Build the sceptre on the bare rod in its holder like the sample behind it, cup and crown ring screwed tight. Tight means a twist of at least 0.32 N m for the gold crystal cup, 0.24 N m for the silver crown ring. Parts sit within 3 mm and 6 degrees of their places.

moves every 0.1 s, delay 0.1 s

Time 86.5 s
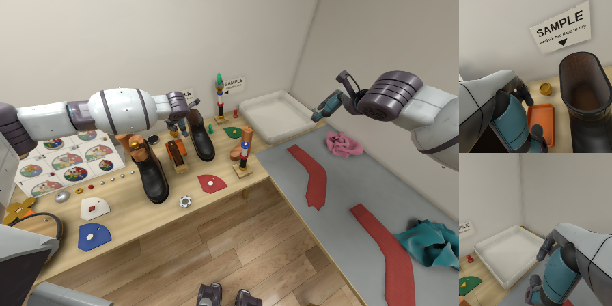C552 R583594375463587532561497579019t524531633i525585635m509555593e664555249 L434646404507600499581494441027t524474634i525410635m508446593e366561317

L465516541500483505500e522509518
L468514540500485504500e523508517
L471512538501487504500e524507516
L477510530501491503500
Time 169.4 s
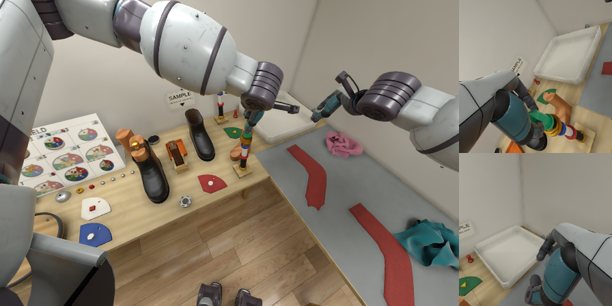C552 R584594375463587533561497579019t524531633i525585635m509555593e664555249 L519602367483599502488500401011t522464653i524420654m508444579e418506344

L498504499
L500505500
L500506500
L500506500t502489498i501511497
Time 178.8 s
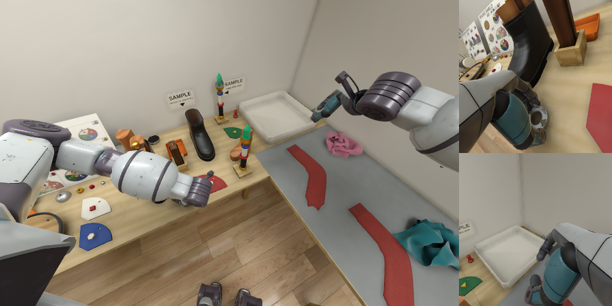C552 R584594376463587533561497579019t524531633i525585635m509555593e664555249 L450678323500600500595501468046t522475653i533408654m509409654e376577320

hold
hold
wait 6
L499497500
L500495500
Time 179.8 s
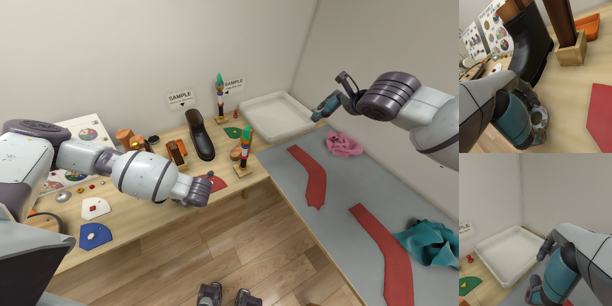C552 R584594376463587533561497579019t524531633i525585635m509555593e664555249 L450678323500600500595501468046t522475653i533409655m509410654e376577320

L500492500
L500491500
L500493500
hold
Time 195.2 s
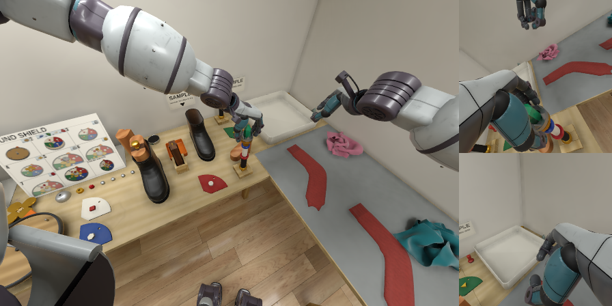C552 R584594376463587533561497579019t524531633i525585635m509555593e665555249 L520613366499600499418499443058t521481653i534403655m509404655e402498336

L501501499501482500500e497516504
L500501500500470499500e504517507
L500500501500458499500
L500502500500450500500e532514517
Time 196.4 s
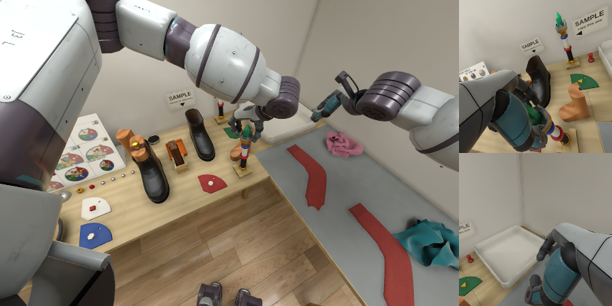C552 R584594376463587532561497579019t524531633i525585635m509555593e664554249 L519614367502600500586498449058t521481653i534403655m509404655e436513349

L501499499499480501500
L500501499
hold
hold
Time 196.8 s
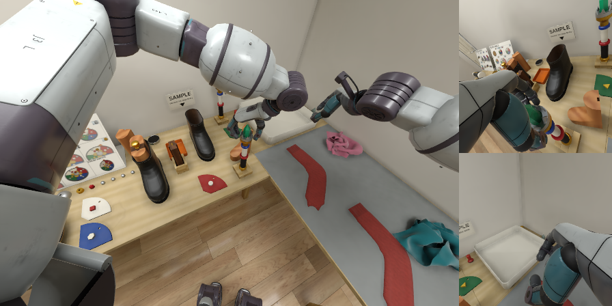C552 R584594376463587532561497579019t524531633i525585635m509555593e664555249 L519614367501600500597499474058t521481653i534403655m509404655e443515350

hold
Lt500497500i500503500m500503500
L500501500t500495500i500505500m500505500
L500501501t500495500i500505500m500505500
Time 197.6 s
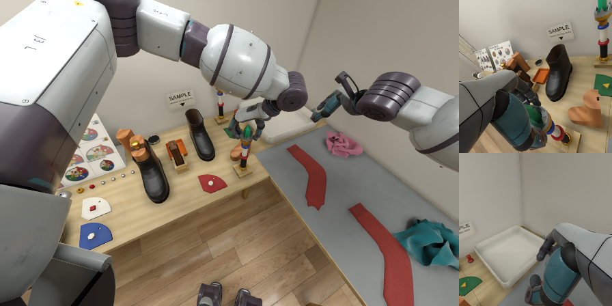C552 R584594376463587533561497579019t524531633i525585635m509555593e664555249 L519614367501600500596499473049t521480653i534411655m509411655e443515351

L500501501500501500500t501482497i499504498m500504498
L500500501500502500500t501483497i499507499m499507498
L500500500500503500500t501483497i499509499m499509498
L500500500500504500500i499510499
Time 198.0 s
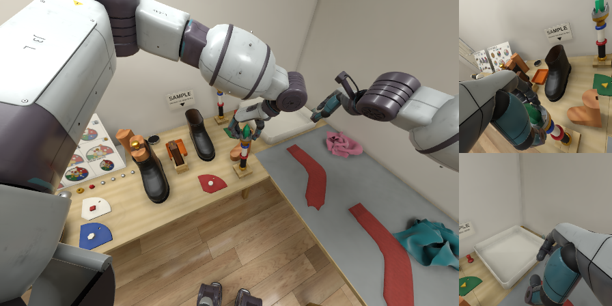C552 R584594376463587532561497579019t524531633i525585635m509555593e664555249 L519614367501600500596499471046t522476653i534409655m509410654e443515350

L500500500500507500500
L500500500500517500500
L500500500500530500500e488488497
L500500500500544500500e479481494
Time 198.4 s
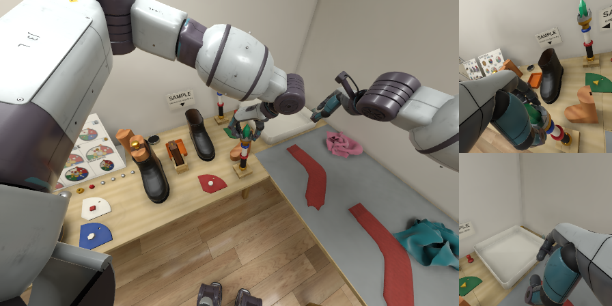C552 R584594376463587533561497579019t524531633i525585635m509555593e664555249 L519614367501600499589499455045t522476653i534410655m508411655e442514350

L500500501500554500500
L500500500500559500500e456483490
L500501500500560500500
L500500500500560500500e443490485
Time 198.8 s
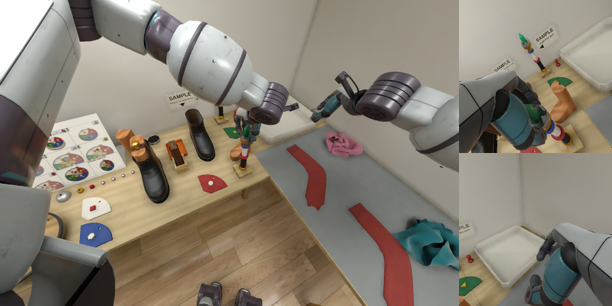C552 R584594376463587532561497579019t524531633i525585635m509555593e664555249 L519614367499600499534499406045t522476653i534410655m508411655e430507347

L500500500500560499500t500484497e442493482
L500501499499558499500e447493481
L499501499499555499500e456491482
L499500499499549498500
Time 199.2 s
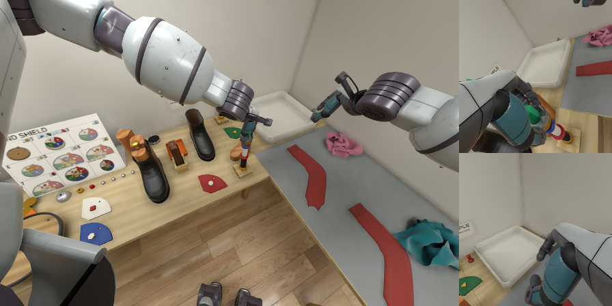C552 R584595376463587533561497579019t524531633i525585635m509555593e665555250 L520615367497600500454498411045t521476653i534410655m508411655e410503341

L500501499499541498500e492478489
L500501499498537499500
L500501500499531500500e533452492
L500500502499521500500e535461494
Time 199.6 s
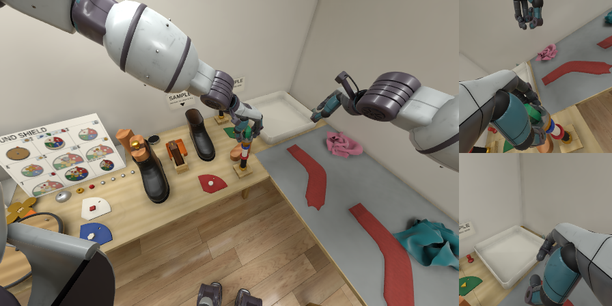C552 R584594376463587533561497579019t524531633i525585635m509555593e665555249 L520614366499600501412499452045t521476653i534410655m508411655e407493336

L500500502499513500500e522479497
L499501502499510500500e505496500
L499500501500510500500
L500501500500510500500
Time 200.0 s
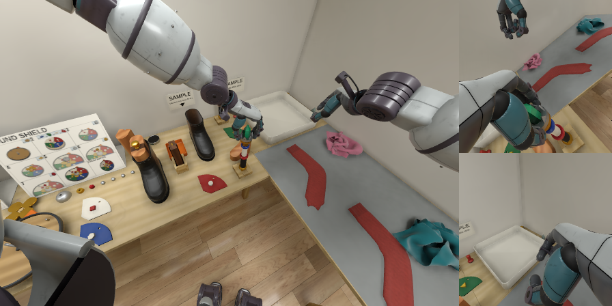C552 R584594376463587533561497579019t524531633i525585635m509555593e664555250 L520615367499600500405499470045t521476653i534410655m508411655e414484335

L500501499500510500500
L499501499500511500500
L500501500500511501500
L500501500499510501500
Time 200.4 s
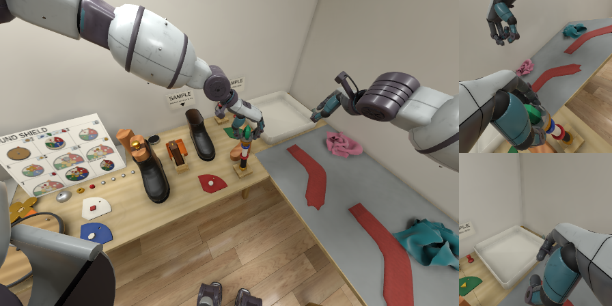C552 R584595376463587533561497579019t524531633i525585635m509555593e664555250 L520615367499600501401500485045t521476653i534410655m508411655e404498337

L500501499499510500500
L500501500500512500500e490525503
L500501499500520500500
L500502499500528501500e498541508
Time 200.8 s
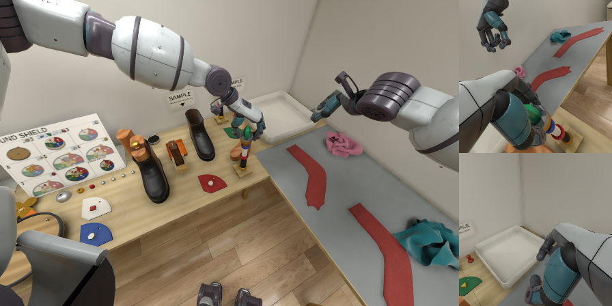C552 R584594376463587533561497579019t524531633i525585635m509555593e664555249 L520614367499600501400499502045t521476653i534410655m508411655e398509338

L499502500499533501500
L500502500499538501500e517532512
L500502500499546501500
L501502499500553502500e543520519
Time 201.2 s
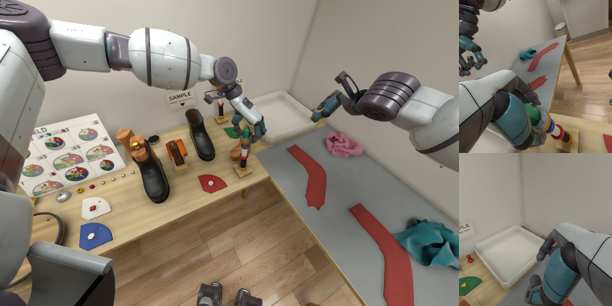C552 R584594376463587533561497579019t524531633i525585635m509555593e665555249 L520614366500600501413500549045t521476653i534410655m508411655e399525341

L501502499500557502500
L501502500500559503500
L500502500500560503500e558507515
L500502500501560503500t500484497m501507498e558493512
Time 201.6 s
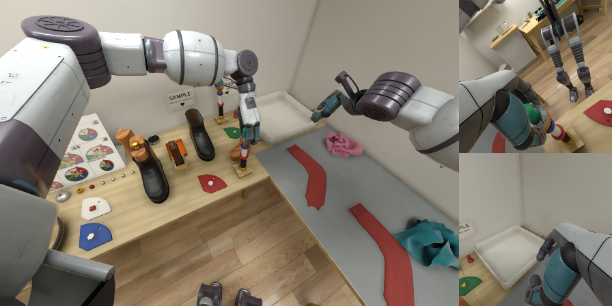C552 R584594376463587533561497579019t524531633i525585635m509555593e664555249 L519614366502600501476500597045t521476653i534411655m508411655e416533348

L500501500501560503500e554486508
L500501500501551503500
L500501501501530503500
Le511495501
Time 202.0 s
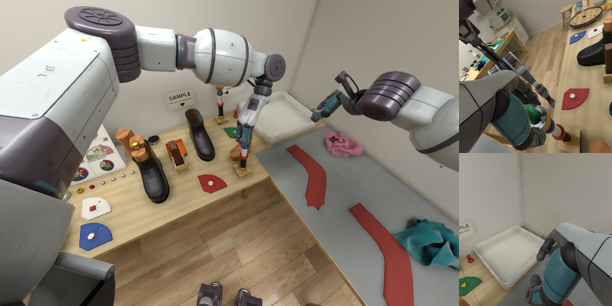C552 R584594376463587533561497579019t524531633i525585635m509555593e664555250 L519615366503600499549499587046t520477653i534411655m509411655e435530352

hold
L499501501
hold
hold
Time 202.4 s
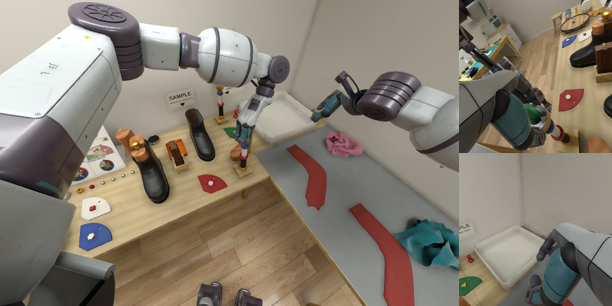C552 R584594376463587533561497579019t524531633i525585635m509555593e664555249 L519614366501600500552500585046t520477653i534411655m509411655e438529352

L501501500501499500500t501487498i499506498m500506498
L500501500501498500500t500496500i500502500m500502500
L499501501501496500500t500501500i500499500m500499500
L499501501500494500500
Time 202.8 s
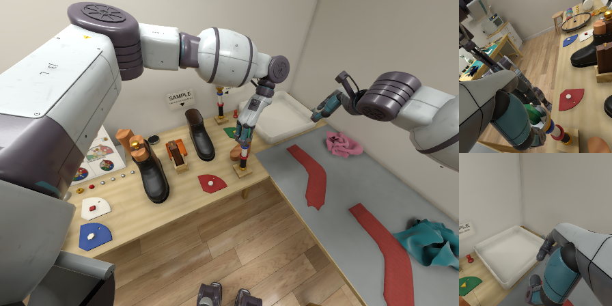C552 R584594376463587533561497579019t524531633i525585635m509555593e664555249 L519614366501600500551499586047t520478653i534410655m509410655e438529352

L500501501500483500500i500499500m500499500
L501501500500470500500t501500500i500499500m500499500e482503498
L500501500500455500500t501502500i500497500m500497500
L500500500501446499500t501505500i500493500m500494500e456502492
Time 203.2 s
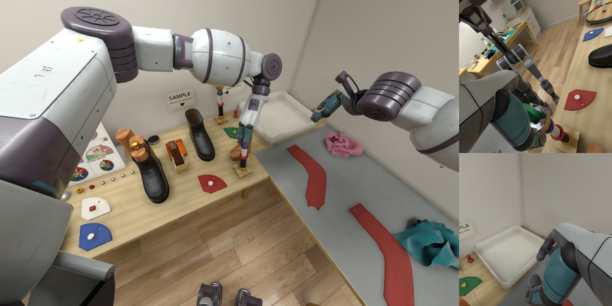C552 R584594376463587533561497579019t524531633i525585635m509555593e664555249 L519615366500600501523499597050t520479653i534409655m509409655e434530351

L499500500500441499500i500495500e447500489
L500498501500439498500t501502500e443494485
L500500501500439498500t501499500
L500499501501441497500t501498500e446485480
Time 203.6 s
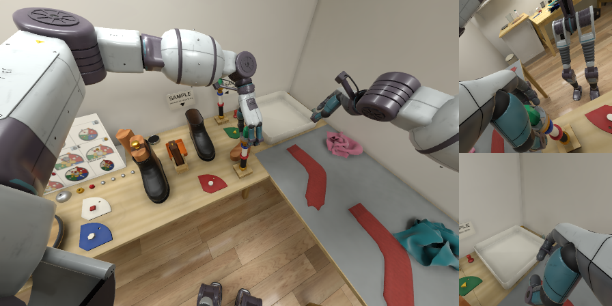C552 R584595376463587532561497579019t524531633i525585635m509555593e664555249 L520615366498600501443498582060t521483653i534403655m509403655e416530348

L500499500501448497500
L500498500501455497500e470471484
L501498501501461497500
L500498501500470497500e492467490
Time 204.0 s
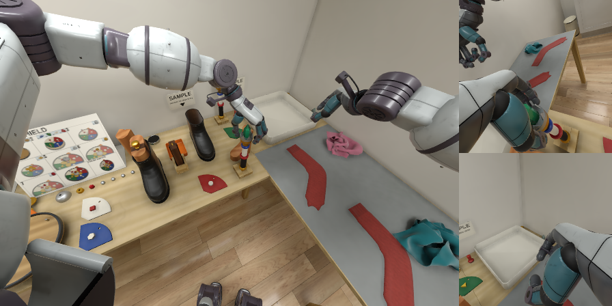C552 R584594376463587533561497579019t524531633i525585635m509555593e665555249 L520615366498600501403498525058t521481653i534403655m509403655e400521341

L500499500500480498500
L500499500501486499500
L500500500501487500500
L500499500501487500500
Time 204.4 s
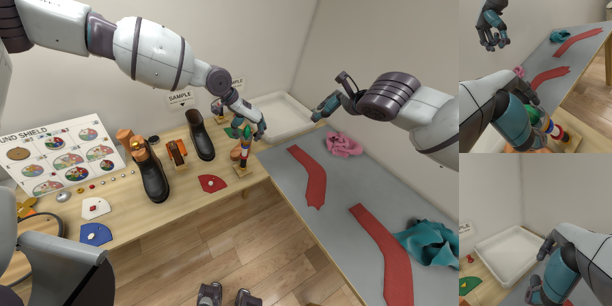C552 R584594376463587532561497579019t524531633i525585635m509555593e664555249 L520615367499600500400499496058t521481653i534403655m509403655e399509338

L500499500500488500500
L501499500500488500500e524461496
L500500500501487500500e534452494
L500499500501487500500
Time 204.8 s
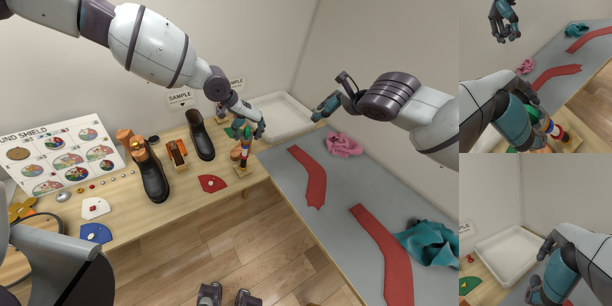C552 R584594376463587532561497579019t524531633i525585635m509555593e665555249 L520615366499600500402499478058t521481653i534403655m509403655e405496337

L500499500500488500500e527468494
L500501499499489500500e506494499
L499501500500489500500e483518503
L498500501500489500500
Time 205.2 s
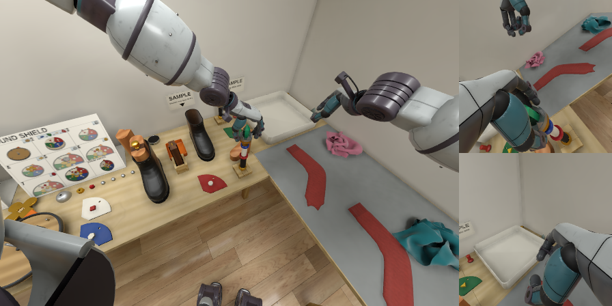C551 R583595376463587532561497579019t524531633i525585635m509555593e664554250 L520615367499600500408499462058t521481653i534403655m509403655e414484335

L499498502501489500500
L500499501500489500500
L501500499500488500500
L501500499500488500500
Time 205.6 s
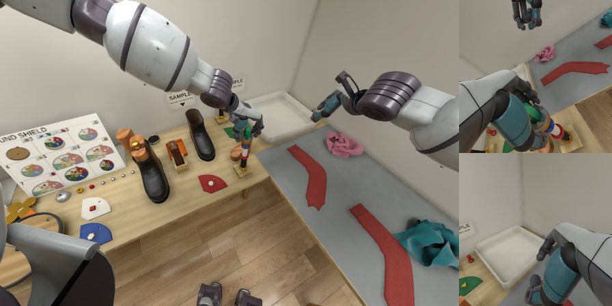C552 R584594376463587533561497579019t524531633i525585635m509555593e665555249 L520614367499600499415499448058t521481653i534403655m509403655e406493336

L500501500501489500500
L499501501501489500500
L500500500500486499500
L501500500500473499500e503515506
